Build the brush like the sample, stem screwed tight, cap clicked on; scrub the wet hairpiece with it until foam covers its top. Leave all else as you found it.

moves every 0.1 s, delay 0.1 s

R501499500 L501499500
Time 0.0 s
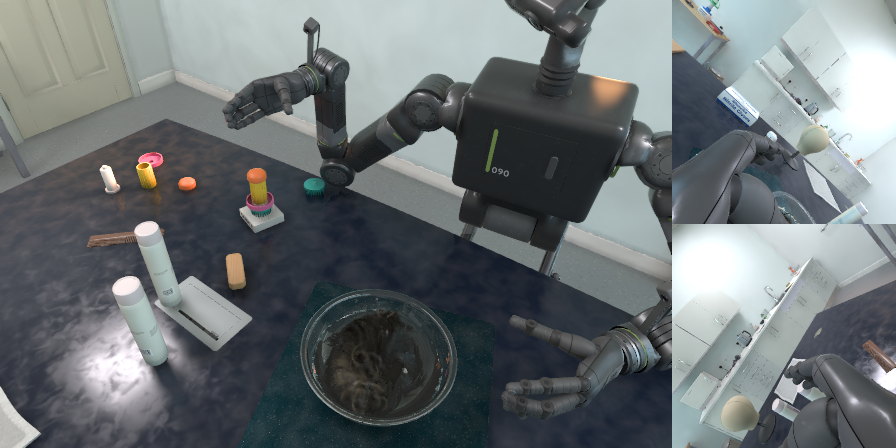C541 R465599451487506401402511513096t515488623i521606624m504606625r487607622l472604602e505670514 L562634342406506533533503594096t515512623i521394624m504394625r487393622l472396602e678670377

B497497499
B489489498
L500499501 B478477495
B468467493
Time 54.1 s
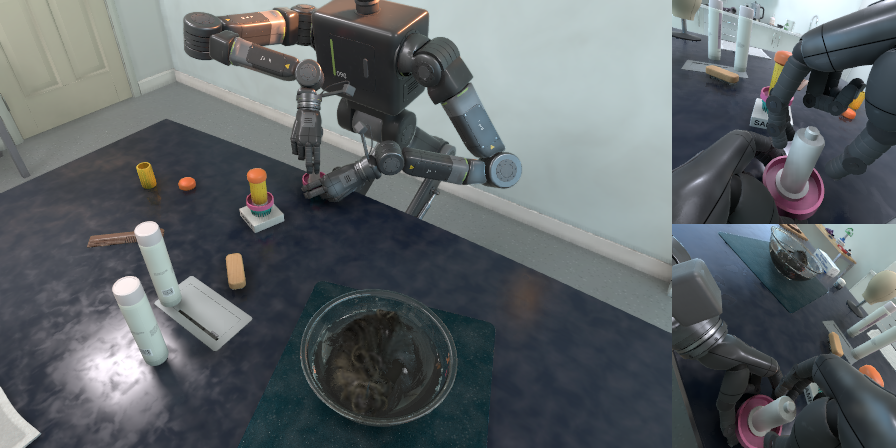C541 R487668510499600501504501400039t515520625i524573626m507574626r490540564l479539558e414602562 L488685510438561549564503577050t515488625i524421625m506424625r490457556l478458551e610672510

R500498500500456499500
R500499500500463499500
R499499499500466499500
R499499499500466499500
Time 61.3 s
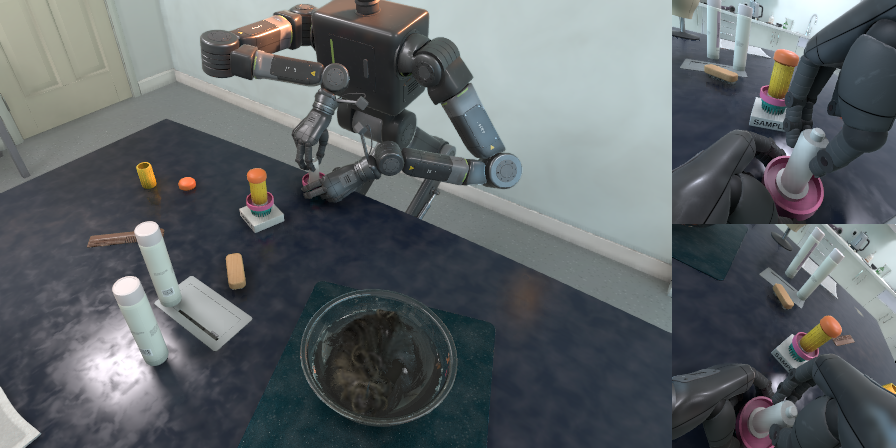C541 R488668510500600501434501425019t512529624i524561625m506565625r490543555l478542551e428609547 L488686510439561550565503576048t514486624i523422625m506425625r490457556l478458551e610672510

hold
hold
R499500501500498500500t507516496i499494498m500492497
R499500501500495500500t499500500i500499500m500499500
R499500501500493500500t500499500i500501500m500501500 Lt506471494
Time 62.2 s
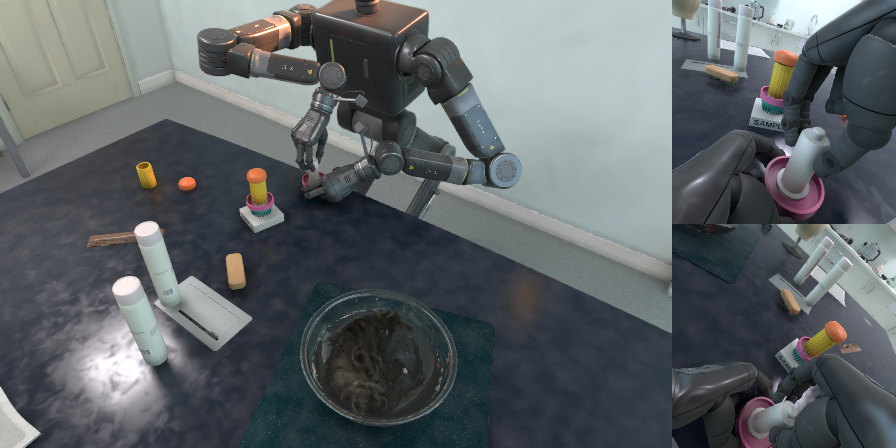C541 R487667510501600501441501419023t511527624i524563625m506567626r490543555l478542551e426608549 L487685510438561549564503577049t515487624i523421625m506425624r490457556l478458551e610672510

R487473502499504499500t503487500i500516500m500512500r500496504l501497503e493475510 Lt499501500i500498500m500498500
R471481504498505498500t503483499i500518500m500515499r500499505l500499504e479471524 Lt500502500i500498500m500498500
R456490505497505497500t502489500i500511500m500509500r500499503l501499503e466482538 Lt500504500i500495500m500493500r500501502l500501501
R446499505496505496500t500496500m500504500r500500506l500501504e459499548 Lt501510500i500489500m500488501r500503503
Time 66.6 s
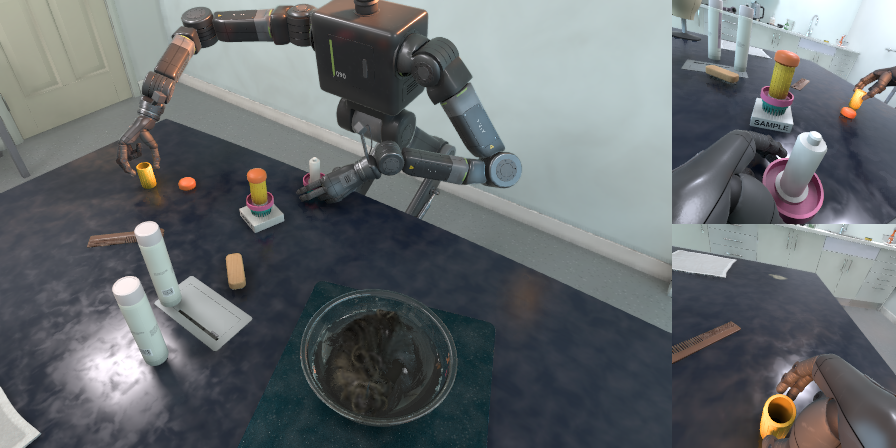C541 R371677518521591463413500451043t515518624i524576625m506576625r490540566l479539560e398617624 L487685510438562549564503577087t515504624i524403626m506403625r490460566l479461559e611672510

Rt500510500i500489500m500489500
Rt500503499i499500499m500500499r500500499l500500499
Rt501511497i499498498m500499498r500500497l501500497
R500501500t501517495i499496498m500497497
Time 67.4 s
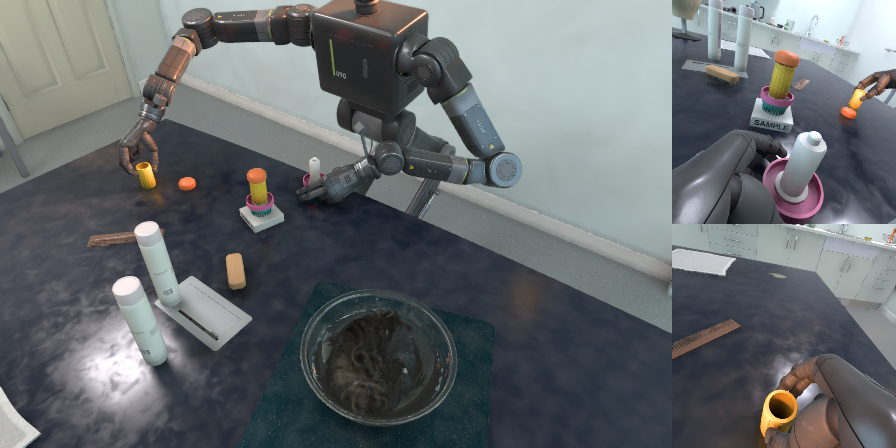C541 R371678518521591463413500451032t516524624i524571625m506571625r490540562l479540555e398618624 L488685510438561549564503577087t515504624i524403626m506403625r490460566l479461559e611672510

R506481499500498500500t500511498i499494499m500495499r500500497l500500498
R516477499500497501500t501510498i499495499m500496499l500500498
R530479499501496500500r500501497l500501498
R543482497500496500500
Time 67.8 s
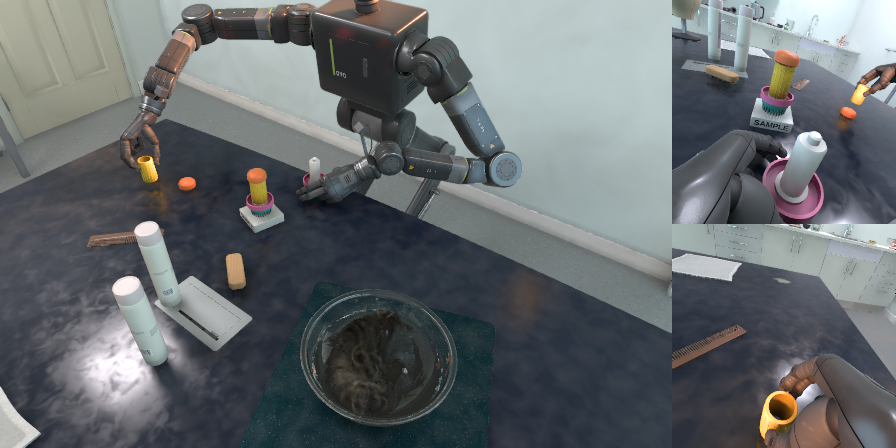C541 R374672518521591464414500448033t515523624i523570625m506570625r490540559l479540553e398615625 L487685510438561549564503577087t515504624i524403626m506403625r490460566l479461559e611672510

R552485496500496500500l500501499
R556487497500496500500r499501499l500501499
R556487497500495500500t501512497m500495498
R556487496500495500500t501514497i500493498m500494498r499501499e498494494
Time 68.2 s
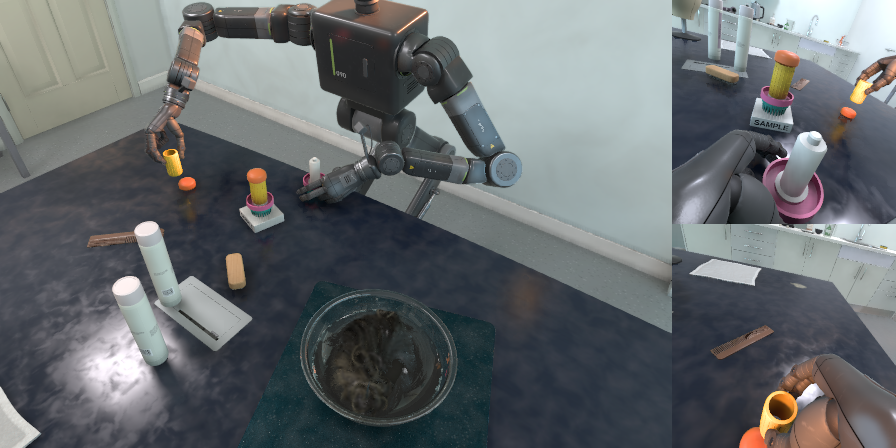C541 R394666517523591465417500444033t515523624i523571625m506570625r490542557l478541551e398614626 L488685510438561549564503577087t515504624i524403626m506403625r490460566l479461559e611672510

R557488496500495500500t501515497m500493498r500502499
R556488496500495500500t500510498i500495499m500495499
R556487497500495499500i499495499
R555487497501496499500t501512497i499494499
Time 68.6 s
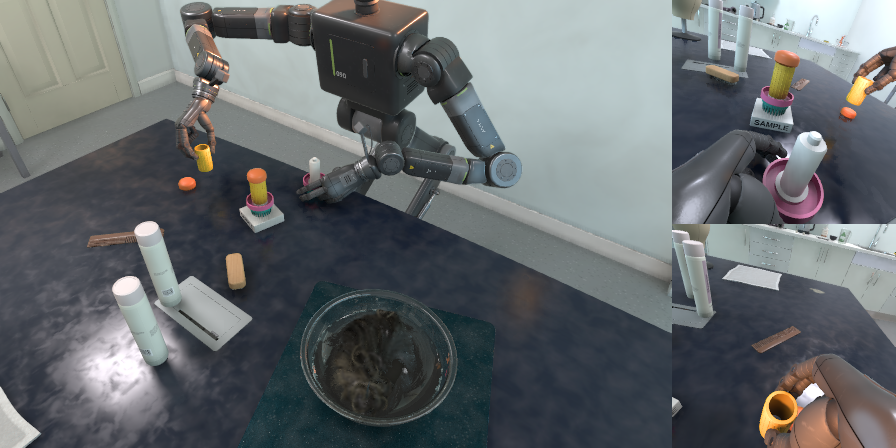C541 R416662515525591466421499439033t515523624i524571625m506570625r490543556l478542551e398613623 L488685510438561549564503577087t515504624i524403626m506403625r490460566l479461559e611672510

R556487497500496500500t501510498i499495499
R556488496500495500500e499494466
R556488496500495500500e501492461
R556487496500495500500t501512498i499494499e503491457
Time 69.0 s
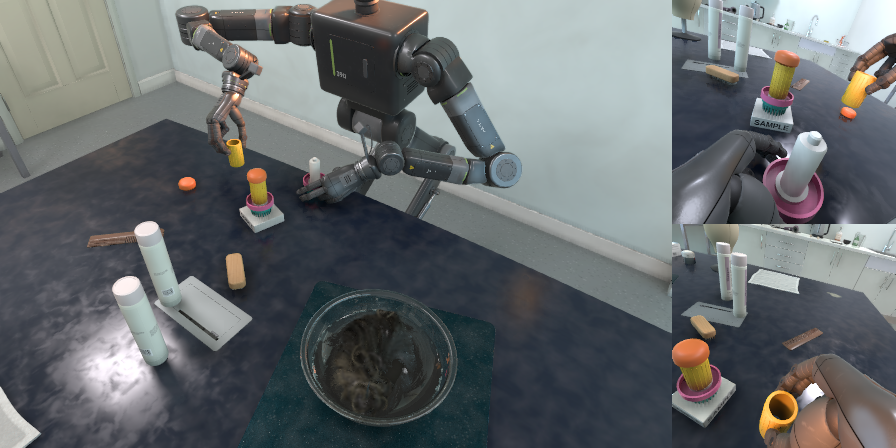C541 R438657514527591468425500434033t515523624i524571625m506571625r490543556l478542551e397612612 L488685510438561549564503577087t515504624i524403626m506403625r490460566l479461559e611672510

R555487497500495500500t501511498
R556487497500495499500t501510498i499495499
R555488497501496499500t501511498i499494499
R555488497500496500500t501510498e518489444
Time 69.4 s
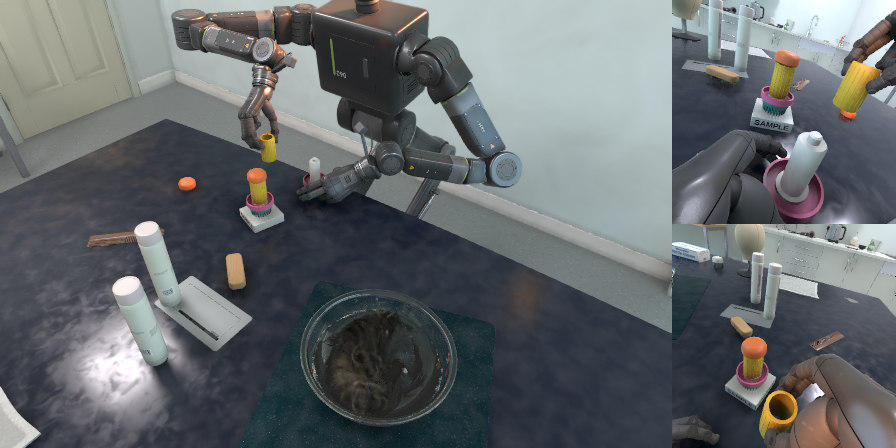C541 R460652513530591470429500429033t515523624i524571625m506570625r490543556l478542551e399609594 L488685510438561549564503577087t515504624i524403626m506403625r490460566l479461559e611672510

R553488497500495500500e523487446
R550488497500495500500e525487450
R542492498500496499500t500512498m500494498
R531498499500497500500t500511498
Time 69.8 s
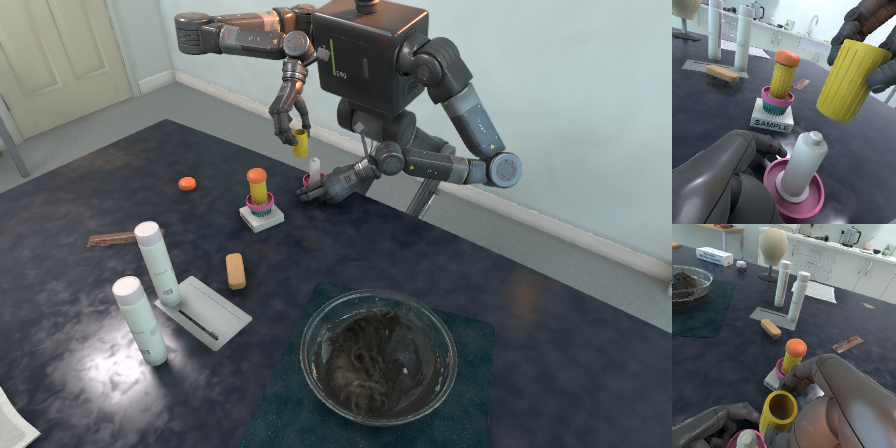C541 R481648511531591472433500425033t516523624i524571625m506570625r490543556l478542551e407604573 L488685509438561549564503577087t515504624i524403626m506403625r490460566l479461559e611672510

R519505500t500510498m500495498
R508509501500498500500i500495499
R501509501
R499504501
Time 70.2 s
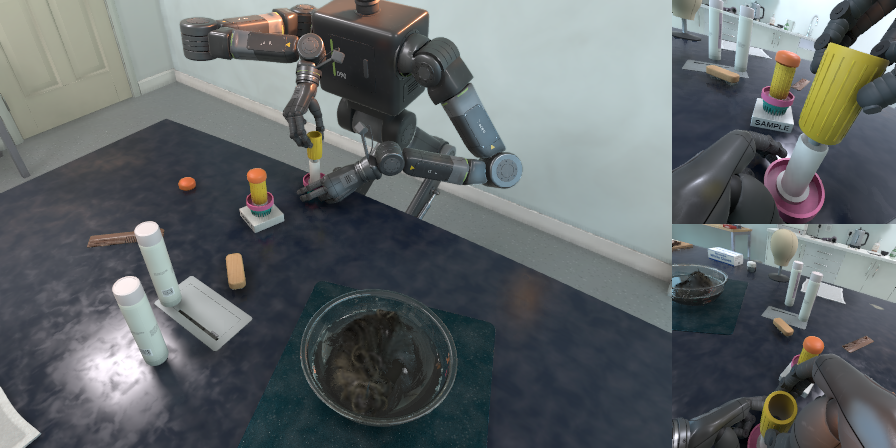C541 R488650511532591473436500424033t515523624i524570625m506570625r490543556l478542551e413605564 L488685509438561549564503577087t515504624i524403626m506403625r490460566l479461559e611672510

hold
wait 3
R499500501
R498500501
hold
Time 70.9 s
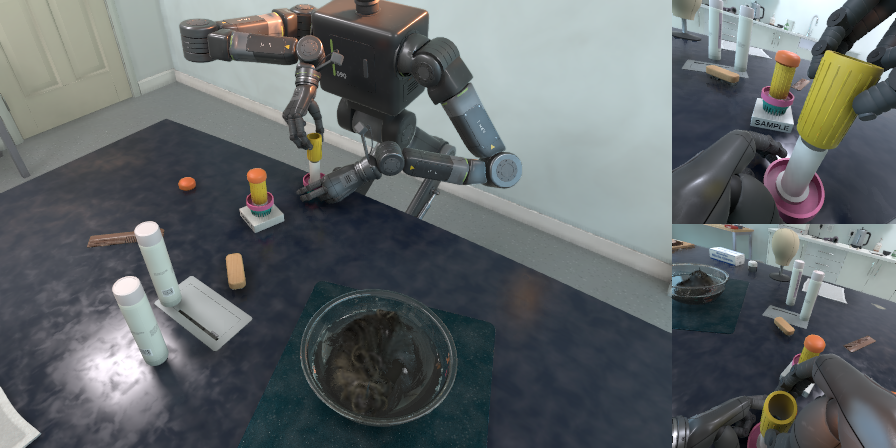C541 R487651511532591473436500423033t515523624i524570625m507570625r490543556l478542551e412606564 L488685509438561549564503577087t515504624i524403626m506403625r490460566l479461559e611672510

hold
hold
R500500501
R500503501
R500505502
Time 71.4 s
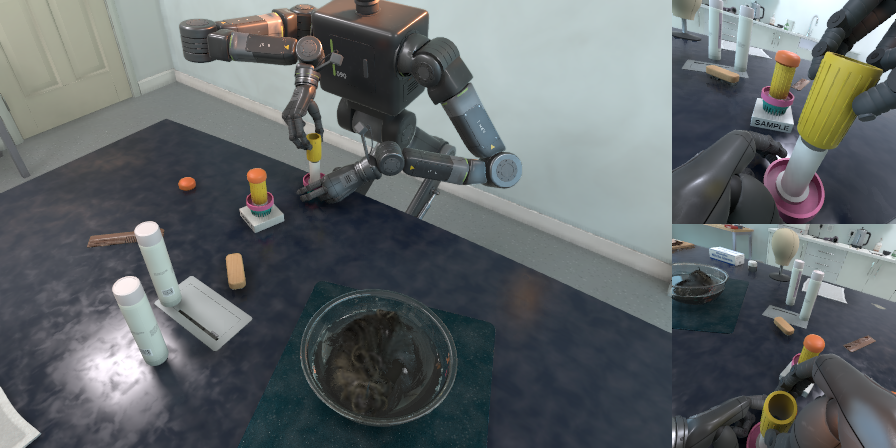C541 R487651511532591473436500423033t515523624i524570625m507570625r490543556l478542551e412606564 L488685509438561549564503577087t515504624i524403626m506403625r490460566l479461559e611672510

R501506502
R500505501
R500505501
R500505501
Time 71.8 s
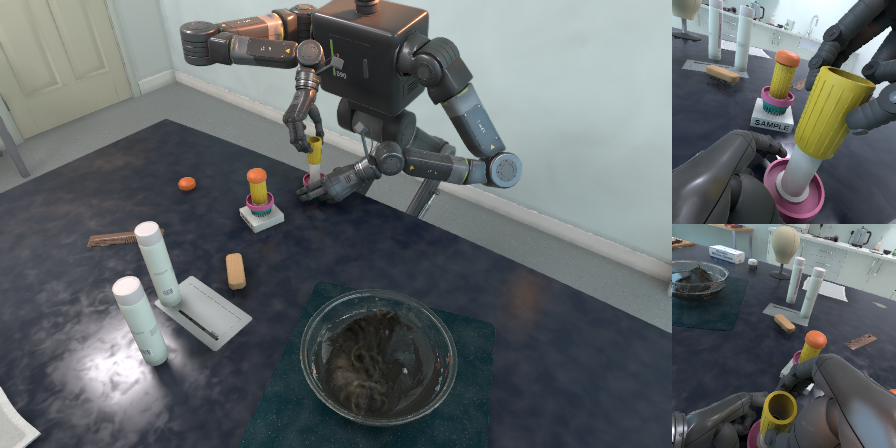C541 R487654511532591473436500423033t515523624i524570625m507570625r490543556l478542551e412608564 L488685509438561549564503577087t515504624i524403626m506403625r490460566l479461559e611672510

R500504501
hold
hold
Rt502511498i499495499
hold
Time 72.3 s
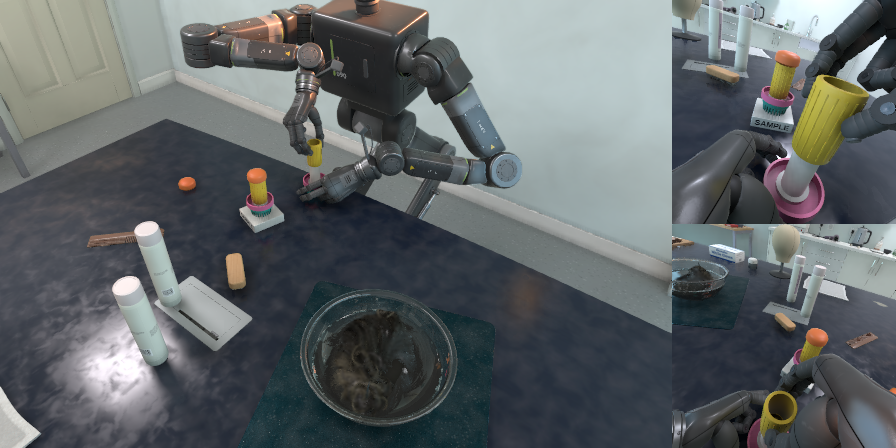C541 R487655511532591473436500423033t515523624i524570625m507570625r490543556l478542551e412609564 L488685509438561549564503577087t515504624i524403626m506403625r490460566l479461559e611672510

R500501501
R500505501e500501500
R500512501e501505499
R500519501e501511499
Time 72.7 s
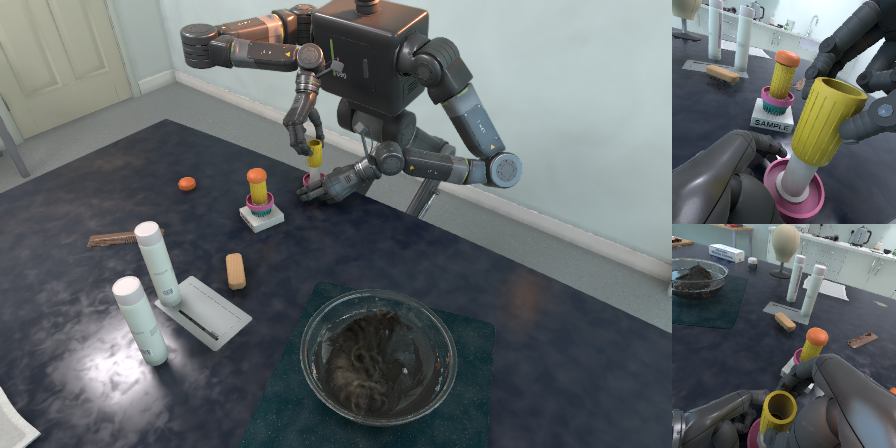C541 R487656511532591473436500423033t516523624i524571625m507570625r490543556l478542551e412610564 L488685509438561549564503577087t515504624i524403626m506403625r490460566l479461559e611672510

R500524501e501516499
R499523501
R499520501t500511498
R499515501
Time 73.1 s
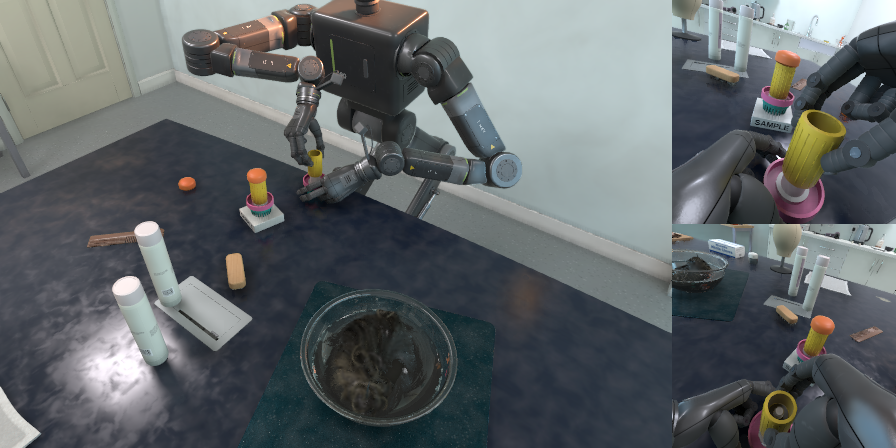C541 R487665511532591473436500423033t516523624i524571625m507570625r490543556l478542551e412615564 L488685509438561549564503577087t515504624i524403626m506403625r490460566l479461559e611672510

R500510501
hold
hold
hold
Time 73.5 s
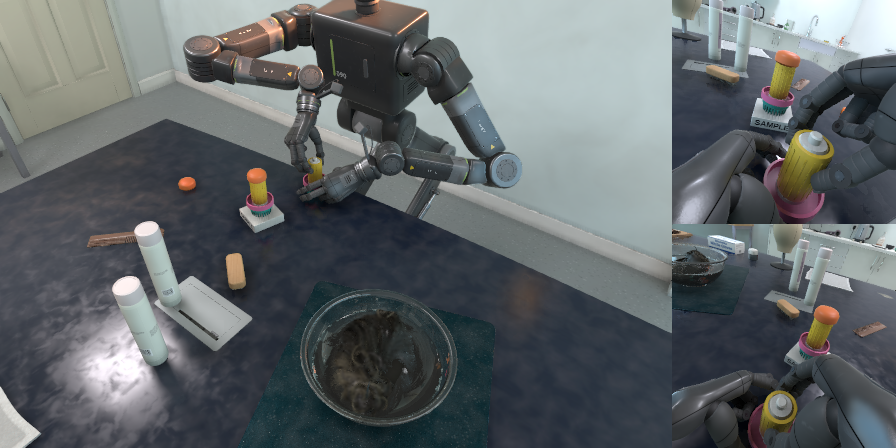C541 R487669511532591473436500423033t516523624i524571625m507570625r490543556l478542551e412618564 L488685509438561549564503577087t515504624i524403626m506403625r490460566l479461559e611672510

Rt500507498i500497499m500497499
R500499501500499500500t500502500i500499500m500499500
Rt500499500i500501500m500501500
R499498501500499500500
R499492501500499500500t500499500i500501500m500501500
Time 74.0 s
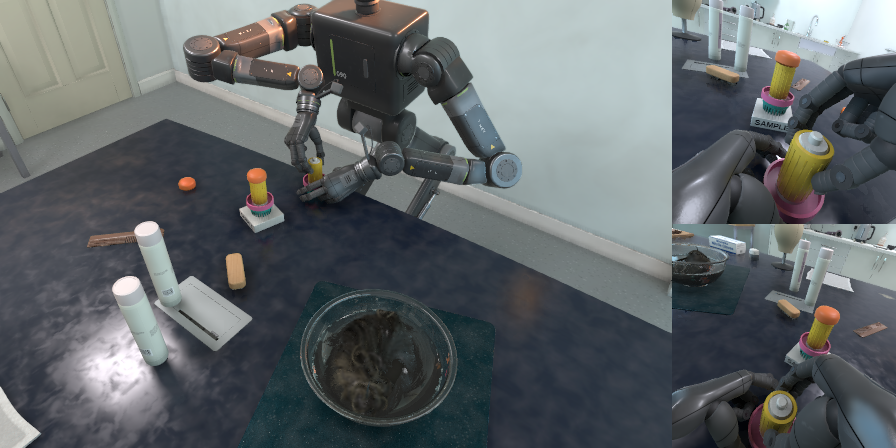C541 R487669511532591473436500423035t516522625i524571625m507571625r490543556l478542551e412618564 L488685509438561549564503577087t515504624i524403626m506403625r490460566l479461559e611672510

R499484500500499500500t500498500i500502500m500502500
R497474500500498500500t500494500i500506500m500506500r500499502l500499501e496479504
R493470501t500489500i500511500m500512500r500498504l500498504e495475508
R480476502501498502500t499489500i500511500m500511500r500496505l500499503
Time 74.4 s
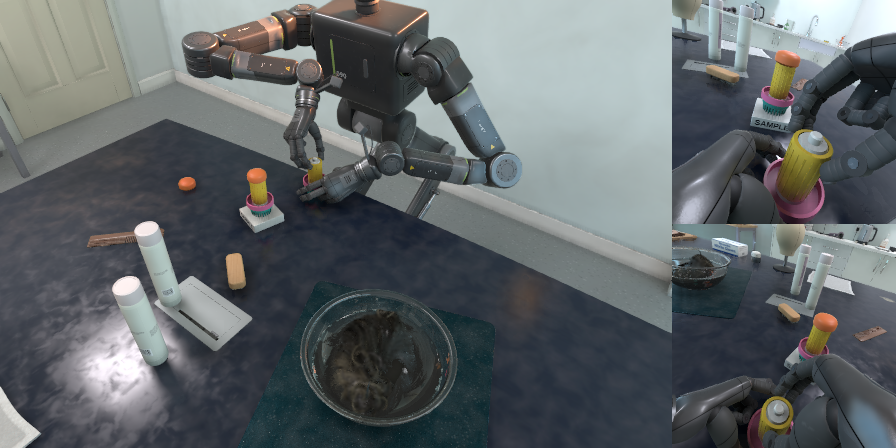C541 R487664511533591474438500422040t516519625i524575626m507574625r490543556l478542551e411614565 L488685509438561549564503577087t515504624i524403626m506403625r490460566l479461559e611672510

R467487502503498504500r500499506l501499505
R454499503504498505500r500500504
R448506503504498506500r500501503l500500503
R446509503504498506500i499500500r500500502l500500502e482495547
